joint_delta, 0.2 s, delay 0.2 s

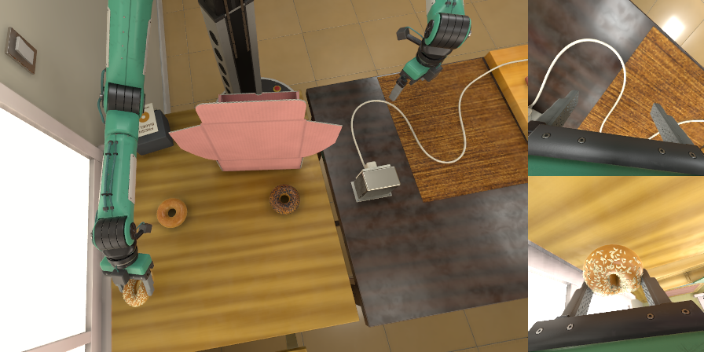R joints 14 38 18 69 20 -58 17, 591 -759 970, 48 -40 -78, 66 75 2, 68. L joints 46 37 -55 98 57 -98 48, 580 215 1029, 0 0 -100, 0 100 0, 110. Torso joints 856. Base. Camera 778 -417 1782, -28 14 -95, 58 81 -5

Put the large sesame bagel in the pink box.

R317478580742593389500499 L500499500498500500499500 B500500500
